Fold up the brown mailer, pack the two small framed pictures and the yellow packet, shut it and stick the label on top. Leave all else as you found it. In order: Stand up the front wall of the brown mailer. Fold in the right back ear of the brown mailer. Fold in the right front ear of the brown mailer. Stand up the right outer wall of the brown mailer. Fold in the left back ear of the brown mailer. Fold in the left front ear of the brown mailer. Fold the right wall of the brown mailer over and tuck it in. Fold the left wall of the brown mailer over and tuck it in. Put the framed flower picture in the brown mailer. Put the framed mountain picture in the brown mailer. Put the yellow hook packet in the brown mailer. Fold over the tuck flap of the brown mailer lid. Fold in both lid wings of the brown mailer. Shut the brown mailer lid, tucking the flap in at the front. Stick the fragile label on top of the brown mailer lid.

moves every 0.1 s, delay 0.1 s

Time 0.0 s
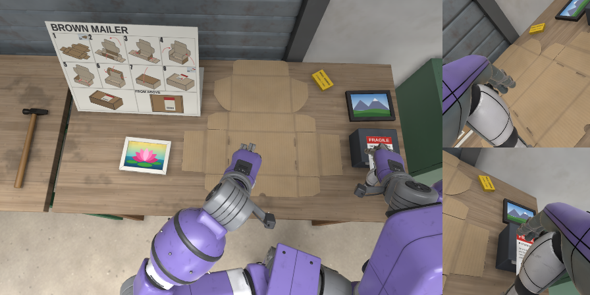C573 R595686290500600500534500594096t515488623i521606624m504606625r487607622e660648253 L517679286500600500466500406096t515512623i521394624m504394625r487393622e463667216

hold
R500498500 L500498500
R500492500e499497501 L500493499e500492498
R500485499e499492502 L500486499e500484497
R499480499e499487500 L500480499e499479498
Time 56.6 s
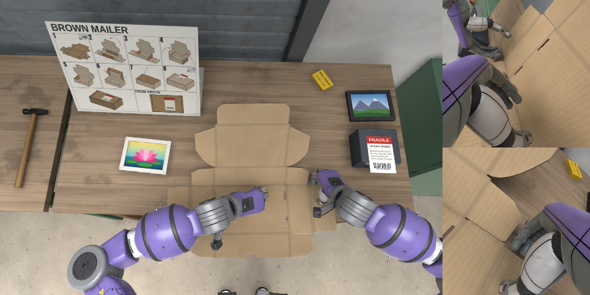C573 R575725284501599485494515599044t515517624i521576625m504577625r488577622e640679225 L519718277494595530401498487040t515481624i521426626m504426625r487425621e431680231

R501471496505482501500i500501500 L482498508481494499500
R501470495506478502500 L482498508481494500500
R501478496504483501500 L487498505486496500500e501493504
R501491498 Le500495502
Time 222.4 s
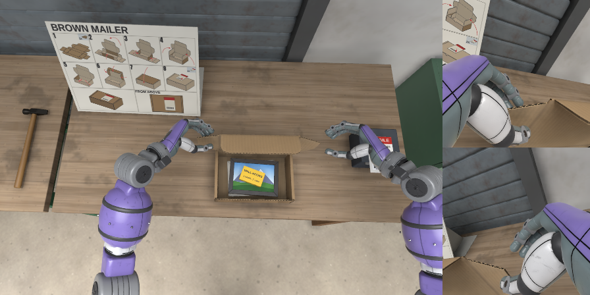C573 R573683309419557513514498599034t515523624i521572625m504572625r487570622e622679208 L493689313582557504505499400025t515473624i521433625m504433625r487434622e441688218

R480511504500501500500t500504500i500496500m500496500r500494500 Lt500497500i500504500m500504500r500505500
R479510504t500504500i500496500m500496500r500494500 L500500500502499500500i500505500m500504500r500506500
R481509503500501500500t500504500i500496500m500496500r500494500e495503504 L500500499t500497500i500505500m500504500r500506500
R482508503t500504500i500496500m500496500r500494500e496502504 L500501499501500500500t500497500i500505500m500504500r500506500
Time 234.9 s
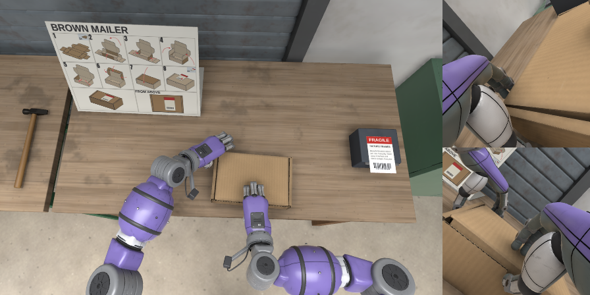C573 R522714276503589546494454589039t514523624i521577626m504577625r488571622e597687224 L500722311521596518426528438080t515501624i521405625m504405625r488405622e442682222

R501509502t500499500i500497500m500497500r500498500
Ri500499500
hold
Rt500498500i501500500m500501500r500508500
R501504501t500503500i500497500m500497500r499500500 L499500502
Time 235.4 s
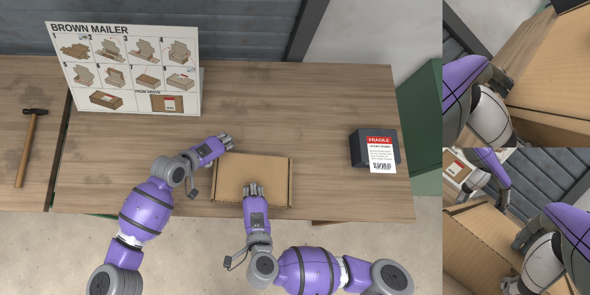C573 R522716276503589546494454588040t515520624i521576625m504576625r488569622e597689223 L500722311521596518426528438080t515501624i521405625m504405625r488405622e442682222

R501495499t501511498i500493499m500495499r500499500 L494497508
R500483496t501512498i500492499 L488492514
R501465492t501511498i500492499m500495499r500497500e500485509 L479475514
R503463490m500496500e500483509 L478468508
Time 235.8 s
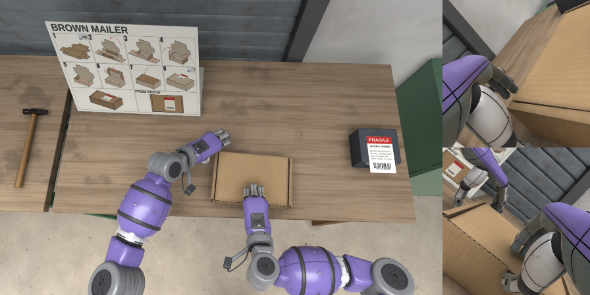C573 R522713275504589545494455589028t516527623i521570625m504572624r487570622e597688224 L497721315521596518426528438080t515501624i521405625m504405625r488405622e444680223

R502478494t500505499i500496499m500496500 L486480503
Rt499494502i500501501m500500501
Rt499498501i500500501m500500501 L501501501
Rt501511497i500494499m500497499
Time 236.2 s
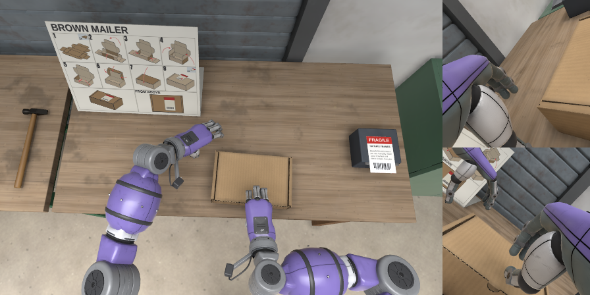C573 R523703273504589545494455589018t516533622i521565624m504568624r487568622e598683226 L491712317521596518426528438080t515501624i521405625m504405625r488405622e442675224

Rt500496501i500501500m500499500
hold
R500496499m500501501 L498497500
R502491497 L495492500
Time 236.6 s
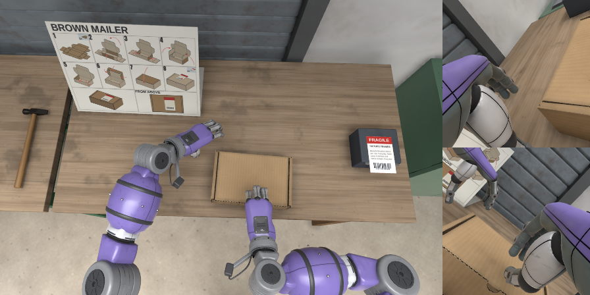C573 R523703273504589545494455589020t516531623i521566625m504567625r487568622e597683226 L492712317521596518426528438080t515501624i521405625m504405625r488405622e443675225

R518488496498495500500 L485480494
R540489495496488499500 L473467486
R554492494495483499500e573469453 L468464475
R559495494494482500500e572460440 L466469465499499500500
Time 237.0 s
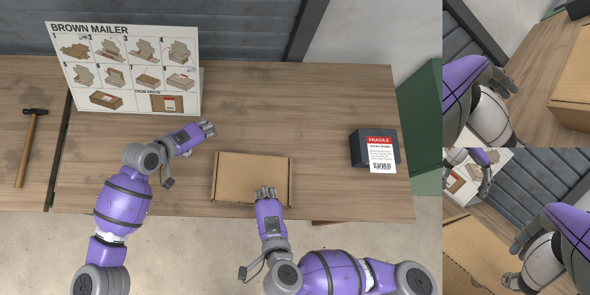C573 R531699271501590543486458590026t515527624i521567625m504568625r487568622e609679221 L485704314521596518426528438080t515501624i521405625m504405625r488405622e435673222

R558496494494483500500 L464481459497495502500
R559497495493483500500 L461492456495492503500
R557498496493484500500 L463499456494490503500
R554497497495485501500 L465501458494490504500e464491462
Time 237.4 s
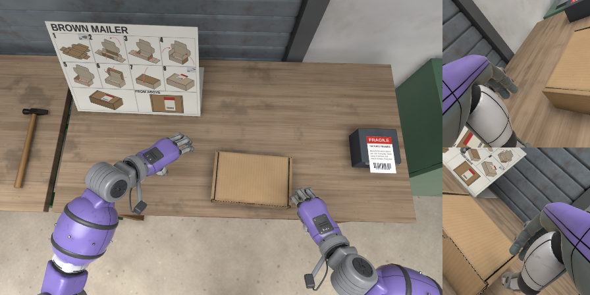C573 R556698268492594533462467586026t515526624i521567625m504568625r487568622e635662194 L469695297517597517430524432080t515501624i521405625m504405625r488405622e415671209

R542497498497488501500 L465501460493491504500e469488463
R522498500 L463501458493490504500
L461501456493489504500
L461501456494489504500
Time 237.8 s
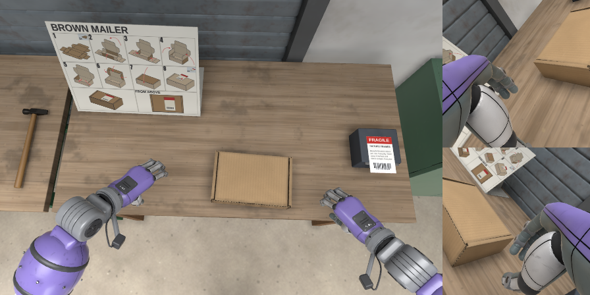C573 R573696267486595527449470580026t515526624i521567625m504568625r487568622e641654179 L453695279509599510441514421080t515501624i521405625m504405625r488405622e401667191

L462500456494490504500
L462500456493490504500
L468500464494491503500
L483501481
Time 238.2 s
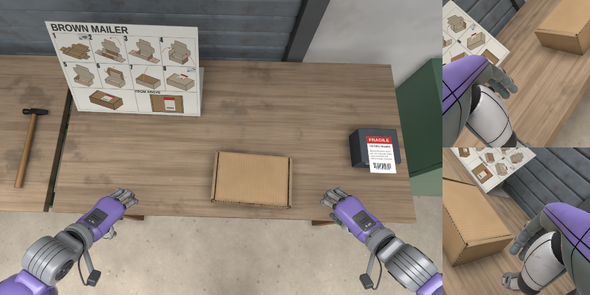C573 R573696267487595527449470581026t515526624i521567625m504568625r487568622e641654179 L436695259501600503454503411080t515501624i521405625m504405625r488405622e392660171

hold
hold
hold
B501499497
